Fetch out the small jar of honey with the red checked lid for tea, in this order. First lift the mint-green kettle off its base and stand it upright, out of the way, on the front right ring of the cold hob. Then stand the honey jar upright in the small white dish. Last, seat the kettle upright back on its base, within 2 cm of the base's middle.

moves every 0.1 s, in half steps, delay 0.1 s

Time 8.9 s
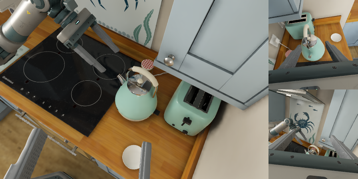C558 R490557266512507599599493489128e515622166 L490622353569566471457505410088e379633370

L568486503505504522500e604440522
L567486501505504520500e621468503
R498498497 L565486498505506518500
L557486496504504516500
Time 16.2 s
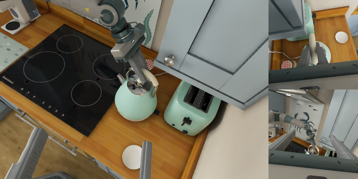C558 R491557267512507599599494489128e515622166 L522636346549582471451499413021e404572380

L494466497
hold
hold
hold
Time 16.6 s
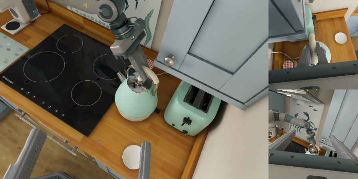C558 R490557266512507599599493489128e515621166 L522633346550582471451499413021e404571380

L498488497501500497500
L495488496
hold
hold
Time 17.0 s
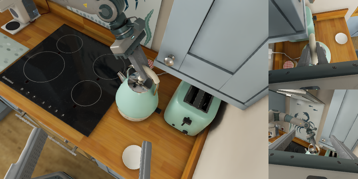C558 R490557266511507599599494489128e515621166 L522633346551581471451500413021e403571380

hold
hold
L494488494
L496488493501500502500
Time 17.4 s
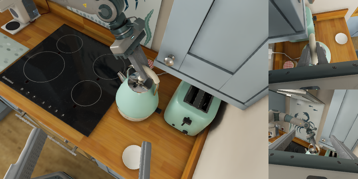C558 R490557266512507599599494489128e515621166 L522633346551581471451500413021e403571380

hold
hold
hold
hold
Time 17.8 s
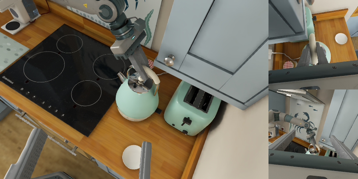C558 R490557266512507599599494489128e515621166 L522632346551581471451500413021e404571380

L480486505500496500500
L460484511502492499500
L428482522500486500500
L401482528501480502500
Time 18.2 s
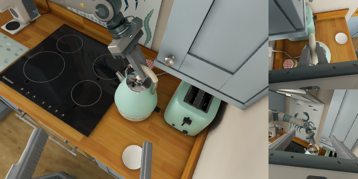C558 R491557266511507599599494489128e515621166 L519632347552581473453500412021e401571381

L381484532499474503500
L373486532500468500500
L369490527499464498500
L365494525498462501500
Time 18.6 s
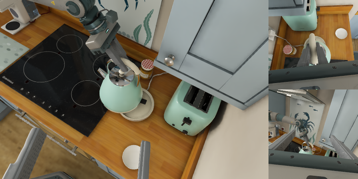C558 R490557267511507599599493489128e515621166 L500631354555582482468501405021e383575382

L366494522498460501500
L364496523498458501500
L366496522500456500500e372564464
L369500520500458500500e381566459
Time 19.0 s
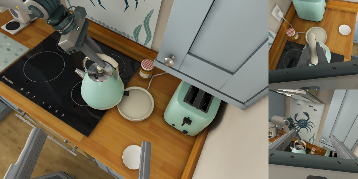C558 R490557266511507599599494489128e515622166 L479632359558582495492500400021e360583380

L388510517500466500500e397556459
L413522512498474501500e420542464
L447530507500484500500e447526475
L470532500e471516484
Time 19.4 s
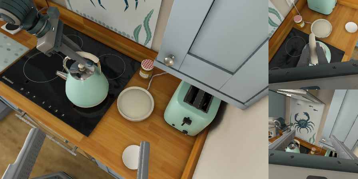C558 R490557266511507599599493489128e515622165 L461635362558581507511500401021e341593373

L486520496
hold
L495494496
L495490496500500500500
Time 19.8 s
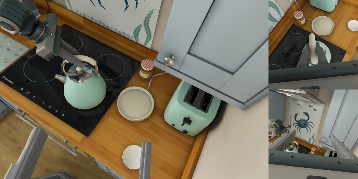C558 R490557266512507599599494489128e515622165 L459640363557582508513500401021e337595371

hold
hold
L498498497500498500534
hold
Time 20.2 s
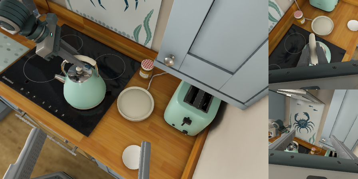C558 R490557266512507599599493489128e515622166 L459640363557582507513500401021e337595371

hold
L496500497500500500500
L499492498
L504474500
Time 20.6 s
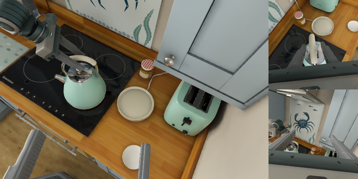C558 R490557266512507599599493489128e515622166 L459639363558581508514500401055e337595371

L519452501500498500506
L537434505500494500500
L561434514500486500518
L587450525500476500500
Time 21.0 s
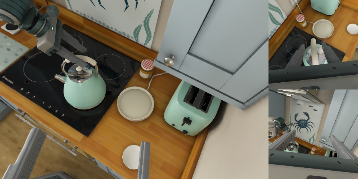C558 R490557266512507599599493489128e515622166 L463632364558581509516500401075e341593373

L606478535501468502516
L618504539501464502500
L617528542500464500508
L611548543502468499500e632452518
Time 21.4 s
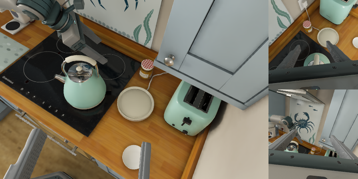C558 R490557266512507599599494489128e515622166 L481629370554582518533500406103e360583380

L602564544502472499503
L595578543502476499500
L588588543502480499500
L583596543502482499500
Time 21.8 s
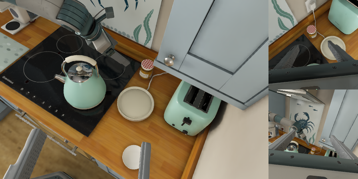C558 R490557266512507599599493489128e515622166 L499640377550582527548500412106e381576382

L579600543502484499500
L576602542502486499500e604516490
L574600541502486499500e604516485
L571594541502486499500
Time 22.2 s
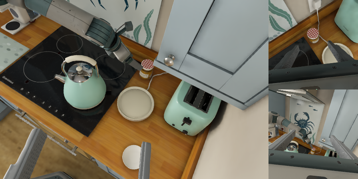C558 R490557266512507599599494489128e515622166 L513657384547582532555500417106e399577381

L561582535500488500500
L547564527500492500500
L529542518502494499500
L514520508
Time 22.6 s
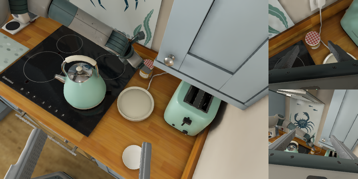C558 R490557266512507599599494489128e515622166 L523670390545582534561500420106e414581378

hold
hold
hold
hold
